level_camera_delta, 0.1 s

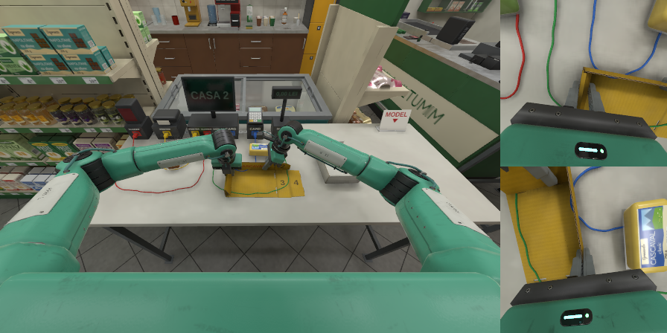R 68 573 477, -37 93 0, 0 0 100, 1. L -90 572 440, -3 98 18, 100 2 1, 19. Base. Head 0 50. Camera 597, 0 77 64, 100 0 0

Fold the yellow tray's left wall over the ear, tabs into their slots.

R503500501500500500499 L497500500500499501498 B500500500
